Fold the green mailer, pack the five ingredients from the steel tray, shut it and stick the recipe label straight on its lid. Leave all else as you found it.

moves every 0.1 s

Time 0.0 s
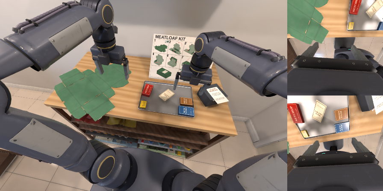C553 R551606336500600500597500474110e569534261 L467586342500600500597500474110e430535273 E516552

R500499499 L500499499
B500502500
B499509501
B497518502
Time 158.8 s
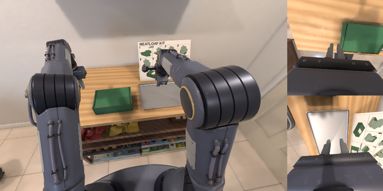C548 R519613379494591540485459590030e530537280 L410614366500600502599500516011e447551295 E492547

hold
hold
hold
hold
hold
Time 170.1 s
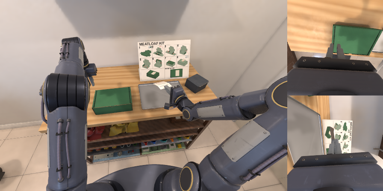C548 R528617375462517591493401516000e579543286 L422614373499600503599500516011e451553298 E492547

R447499492500504500500 L507500503
R449498493500504500500 L507499503
R447499492500504500500e471506530 L507499503
R449499492500504500500e468507530 L506499502
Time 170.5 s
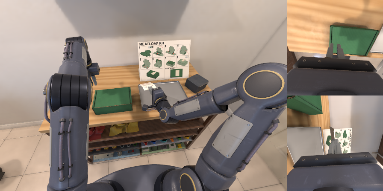C548 R505617371467517593494402516000e567544297 L425614375499600503599500516011e452554299 E492547

R449499492500504500500e462507527 L507499502
R447499492500504500500e457508524 L507499502
R448499492500504500500e456510520 L506500502
R447498492500504501500e455511517 L505499502
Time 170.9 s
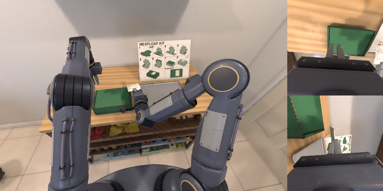C548 R482617368473518595494402517000e550548307 L428614376499600503599500516011e454555300 E492547

R447499492500504501500e454513514 L505499501
R447503491500503500500e452516512 L505499501
R449507491500503500500e451518510 L504499501
R456512493500503500500e454521508 L504499501
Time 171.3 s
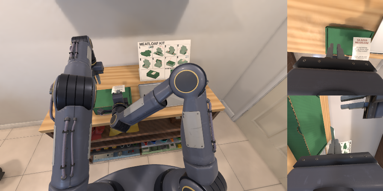C548 R459619364478518596496402517000e529554312 L430614377500600503599500516011e454555301 E492547

R466515494501503500500e462521507 L504500501
R481510496
R495502498 L501499499
hold
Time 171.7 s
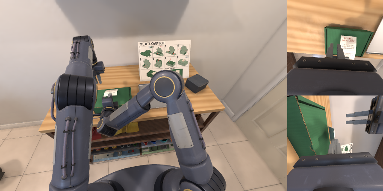C548 R450623363481517597496401517000e518560314 L431614378500600503599500516011e455556301 E492547

R501499499
hold
hold
L501499499
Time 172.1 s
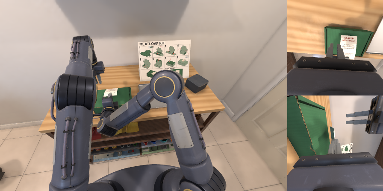C548 R450623363480517597496401517000e518560314 L431614378500600503599500516011e455556301 E492547

R502499500 L502499499
hold
hold
hold
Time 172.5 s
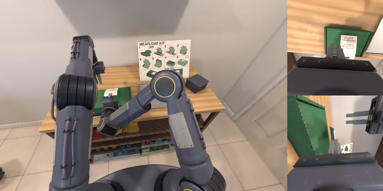C548 R450623363480517597496401517000e519560314 L431614378500600503599500516011e455556301 E492547

R501507497
R502515496 L503501499
R502518496 L514510503
R501518496 L526520508
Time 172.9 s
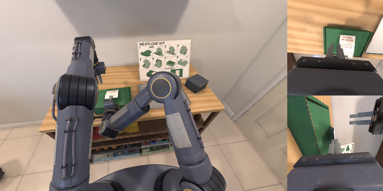C548 R451628362480517597496401517000e516562315 L434616378500600503599500516011e456556301 E492547

R501515497 L531525510
R501511497500499500500 L529526509
R501506498 L522529506e515514509
L514532504
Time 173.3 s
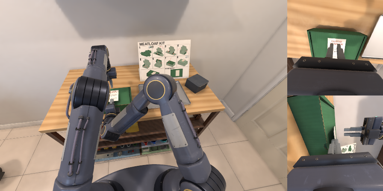C548 R450634361479517596496401516000e513565316 L445628383499600502599500516011e463562305 E492547

L506525501
L502516499
L500510499
L500508499
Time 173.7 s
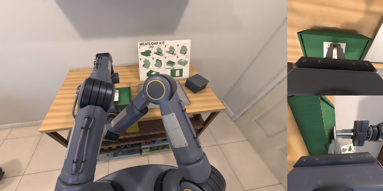C548 R451634361480517596496401517000e513565316 L447637383500600503599500516011e464564306 E492547

L500507499
hold
L501500499
L501495497
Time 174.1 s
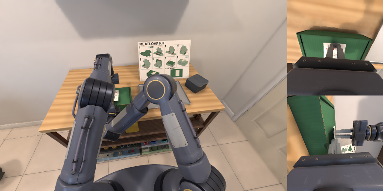C548 R451634361479517596496401517000e513565316 L447637383500600503599500516011e464564306 E492547

L502495485
L504497473
R501499498 L504502479
L501506492
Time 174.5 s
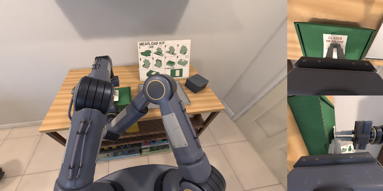C547 R451634361479517596496401517000e513565316 L448636376500600503599500516011e466558301 E492547

L500508499
L500509499
L500509499
hold
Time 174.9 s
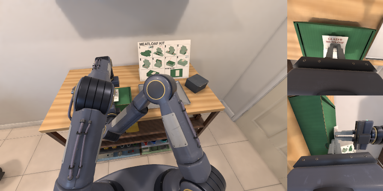C547 R451634361479518596496402518000e513565317 L448637376500600503599500516012e466558301 E492547

hold
R500499499500500500500
hold
hold
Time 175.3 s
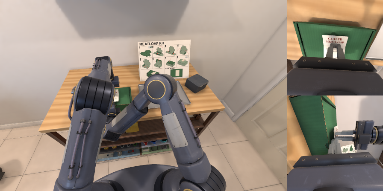C547 R451635361479519596496402519000e514565317 L448637376500600503599500516012e466558301 E492547

R500498500
R500498500501500500513
hold
hold
hold
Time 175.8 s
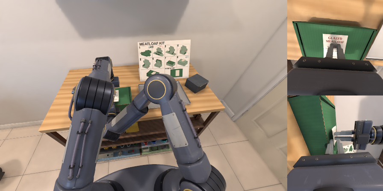C547 R450634361479518596497402518013e514565317 L448637376500600503599500516011e466558301 E492547

hold
R501499496501500500500
R502497493
R503496486
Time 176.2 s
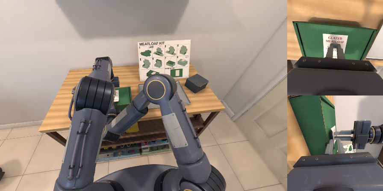C547 R451633360479517596497402517013e513565316 L448637376499600503599500516011e466558301 E492547

R504496479
R504495473 L500502499
R505493469500500499537 L500496499
R518492478e507491495 L501494488
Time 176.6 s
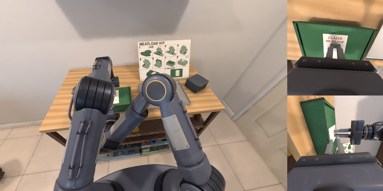C548 R453631349479518596496402517013e512561312 L448637376500600503599500516011e466558300 E492547

R535491491e522488501 L504496473
R546492501e532485502 L505502476
R547493503e535486500 L502506490
R543494503 L500507498
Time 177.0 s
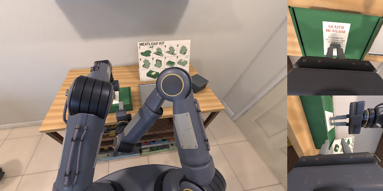C547 R470628348479518596496402517047e524555312 L449638368500600503599500516011e468553295 E492547

R536494502 L500505499
R522496501 L500501499
L500496499
R501499499 L501494489
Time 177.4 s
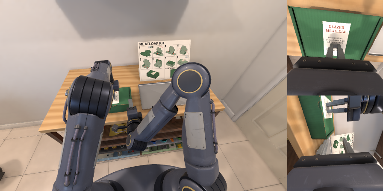C548 R481627349479518596496402517050e533552310 L449637368499600503599500516011e468553294 E492547

L504496475
L504502477
L502506490
L500507498
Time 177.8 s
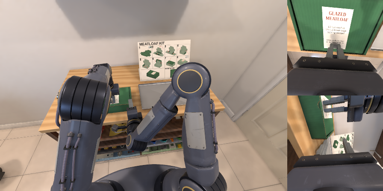C547 R481626348479518596496402517050e533551310 L451638361500600503599500516011e468549289 E492547

R500500500 L499505500
L499501500
L499495500499500500540
L499493500500500500540
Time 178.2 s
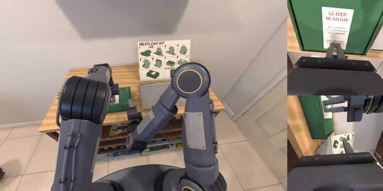C548 R481627349480518596496402517050e533552310 L450637361500600502599500516011e468549289 E492547

L500495499500500500540
L501498498500500500540
L501500499500500500540
L500500499500500500540
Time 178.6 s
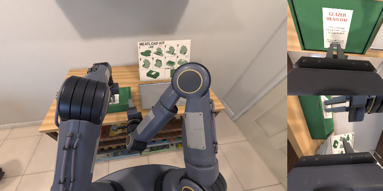C548 R481626349479518596496402517050e533552310 L451636361500600502599500516011e468548288 E492547

L500499499500500500540
L500499499500500500540
L500499499500500500534
hold
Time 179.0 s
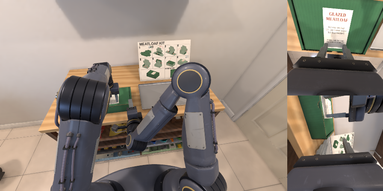C548 R481626349480518596496402517050e533552310 L450636361500600502599500516054e468548288 E492547

hold
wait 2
L500503499
L500507499
L501508499e504504503
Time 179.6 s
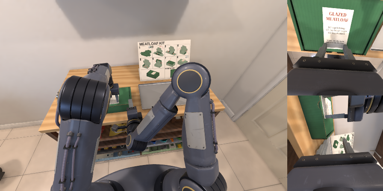C548 R481626349480518596496402517050e533552310 L450638361500600502599500516054e468549289 E492547

L501505499e504503503
L501501499e502501501
L501495500e500500499
L499493509e499505507
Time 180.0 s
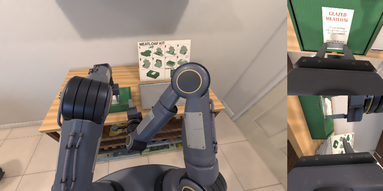C548 R481627349480518596496402517050e533552310 L451637361500600502599500516054e469549289 E492547

L496496522
L496502521
L499506508
L501506500
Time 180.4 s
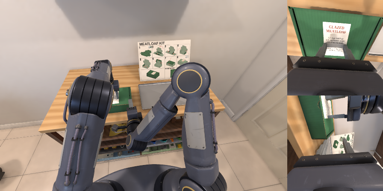C548 R481627348480518596496402517050e533552310 L449638368500600502599500516054e468553295 E492547

L501505499
L501502499
L501496499
L499494509
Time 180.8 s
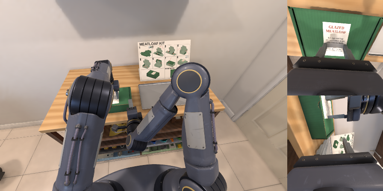C548 R481627349479518596496402517050e533552310 L449637368500600502599500516054e468553295 E492547

L496495523
L496501522
L499506510
L500506500
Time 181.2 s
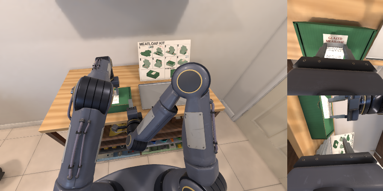C548 R481627348480518596496402517050e533552310 L448638376500600502599500516054e466558301 E492547

L500505498
L500502498
L500496499
L499494509
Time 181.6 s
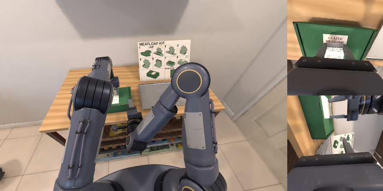C548 R481627349479518596496402517050e533552310 L448637376500600502599500516054e465558301 E492547

L497495522
L497501520
L499506509
L500506500
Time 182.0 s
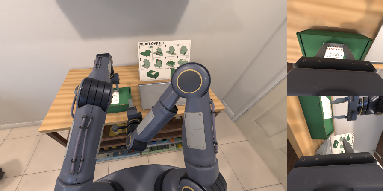C548 R481627348480518596496402517050e533552310 L447637383500600502599500516054e463564306 E492547

L500506498
Le504504502
hold
hold
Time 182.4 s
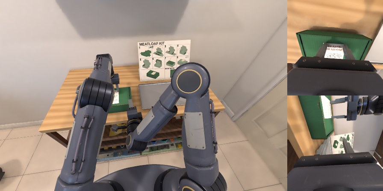C547 R481627349480518596496402517050e532552311 L447637384500600503599500516054e464564307 E492547

hold
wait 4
L499491498500500500506
L496476496
R499499499 L488463490
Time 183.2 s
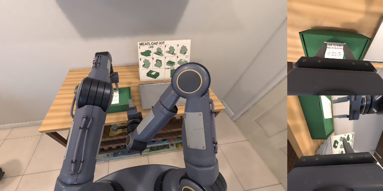C548 R481627348480518596496402517050e533552310 L446633383499600503599500516060e463562305 E492547

L479463484
L470471479
L464479475
L462485473e486484484
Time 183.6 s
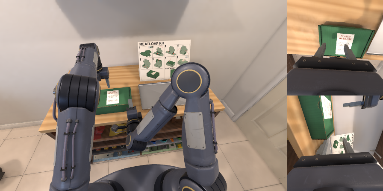C548 R480627349479518596496402517050e533552310 L434620375500600503599500516060e457553298 E492547

L460486472e486486485
L461487473
L460487473
L464488475
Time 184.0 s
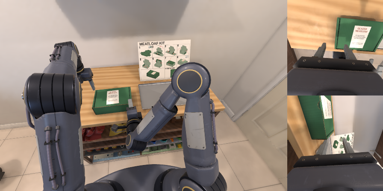C548 R480626349479518596496402517050e533552310 L416614363500600503599500516060e450547290 E492547

L470489478
L481493486
hold
hold
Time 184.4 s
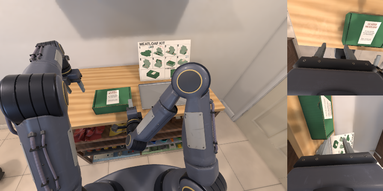C547 R480626349479518596496402517050e533552310 L408611357500600503599500516060e446544287 E492547

hold
hold
hold
R501499498
hold
